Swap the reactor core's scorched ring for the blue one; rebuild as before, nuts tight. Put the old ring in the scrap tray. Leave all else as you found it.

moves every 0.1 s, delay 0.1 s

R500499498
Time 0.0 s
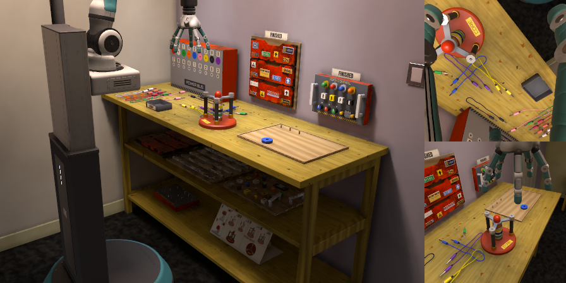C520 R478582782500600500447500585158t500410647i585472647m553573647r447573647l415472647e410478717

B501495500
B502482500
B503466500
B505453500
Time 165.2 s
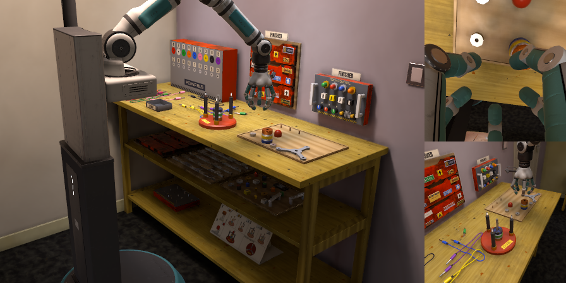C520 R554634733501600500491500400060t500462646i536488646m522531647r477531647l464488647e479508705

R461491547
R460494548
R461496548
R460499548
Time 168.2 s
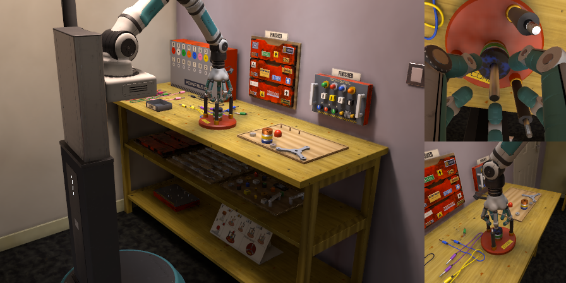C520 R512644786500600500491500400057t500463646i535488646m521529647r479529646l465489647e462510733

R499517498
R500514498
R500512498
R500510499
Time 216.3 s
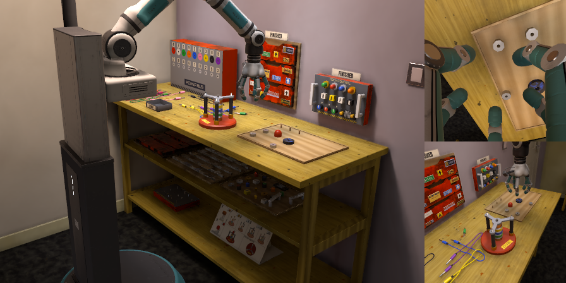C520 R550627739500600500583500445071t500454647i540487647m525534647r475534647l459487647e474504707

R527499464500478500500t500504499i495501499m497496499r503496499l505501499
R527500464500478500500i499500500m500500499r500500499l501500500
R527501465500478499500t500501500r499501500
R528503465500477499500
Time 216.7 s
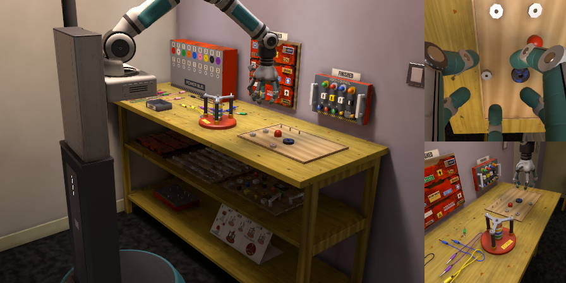C520 R562627724499600501597501474064t500459646i538488647m523532646r477532646l462488647e480508701

R528504465499476500500i501500500l499500500
R527506465499475500500
R526510466500474499500
R525513467500473499500
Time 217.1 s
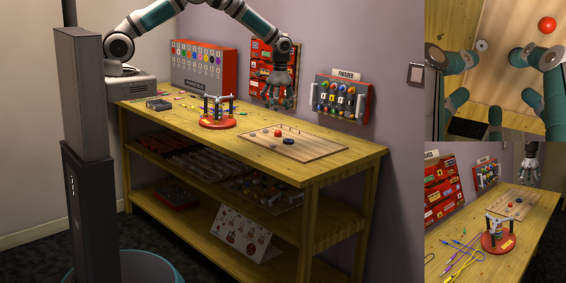C520 R575630709499600500599501510066t500459647i539487647m524533646r476533647l461487647e487515695

R524518468500471500500
R523522471500470500500
R520528475500470499500
R516531479500471499500
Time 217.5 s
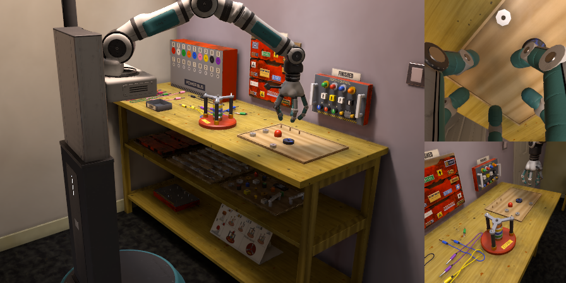C520 R585639696499600500586501550066t500459647i539487647m524533646r476533647l461487647e495526689

R511533484500474499500
R507531490500478499500
R503526495499483499500
R501520498499488499500
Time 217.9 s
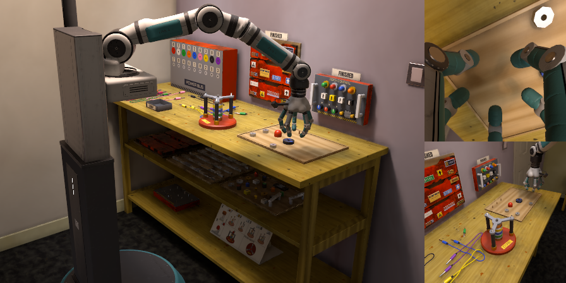C520 R590653690499600500563500578066t500459647i539487647m524533646r476533647l461487647e500540686

R499514499500492500500
R499509500500495500500
hold
R498500500
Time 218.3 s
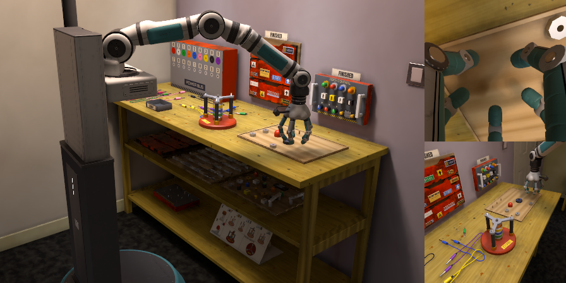C520 R590659690499600500554500584066t500459647i539487647m524533646r476533647l461487647e502545685

hold
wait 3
R499498501
hold
R498499501
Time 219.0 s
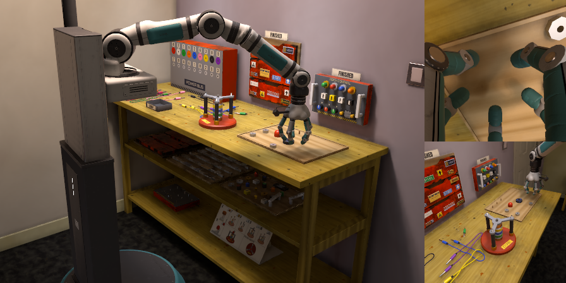C520 R590659690500600500554500584066t500459647i539487647m524533646r476533647l461487647e502545686

hold
hold
hold
R497498502
R494498503
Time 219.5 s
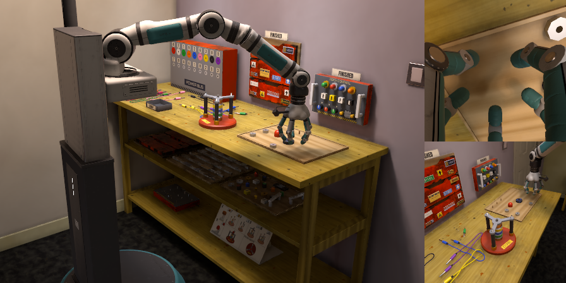C520 R590659690500600500554500584066t500459647i539487647m524533646r476533647l461487647e502545686

R489499506
R484499510
R479499514
R475498516
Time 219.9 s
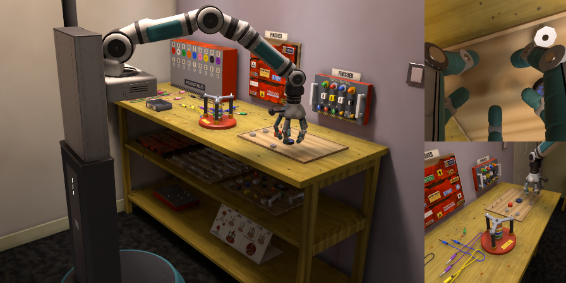C520 R585658693500600500554500584066t500459647i539487647m524533646r476533647l461487647e500541687

R472499517
R473499517
R477499514
R482499511
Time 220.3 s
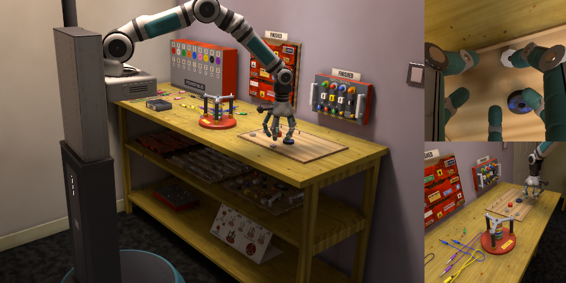C520 R574659700500600500554500584066t500459647i539487647m524533646r476533647l461487647e497531691

R487499507
R492499504
R496499502
hold
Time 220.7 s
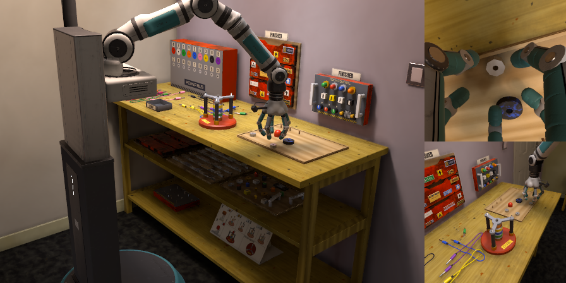C520 R570659703500600500554500584066t500459647i539487647m524533646r476533647l461487647e495527693

hold
R499499499
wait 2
R499500499500503500500t500504500i496501500m498498501r502497500l504501500
R499502500500507500500t500508500i493502500m496495501r504494500l507502500
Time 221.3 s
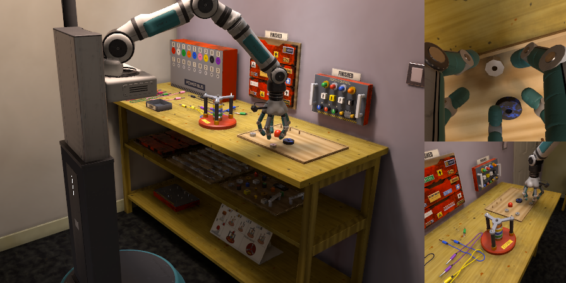C520 R570659703500600500554500584066t500459647i539487647m524533646r476533647l461488647e495527693

R499507500500513500500t500510500i490503500m495492500r506492500l510503500
R500511500500517500500t500508500m494491500r507491500l510503500
R500515499500514499500t500506500i494502500m497495500r503495500l506502500
R500516499500509499500t500504500i495502500m497496500r503496500l504501500
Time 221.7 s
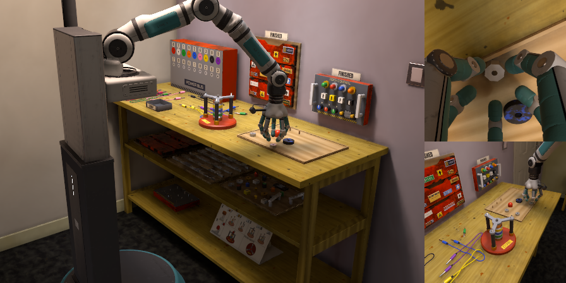C520 R570662704499600500570501572046t500470647i529490647m519525647r482525647l472491647e496530693

R498515500t500503499i495502498m497497498r503496498l505502498
R499511500t500507497i491503496m494492496r506492496l510503496
R499508500t500501500i499500500m499499500r500499500l501500500
R500506499i502499501l497499501
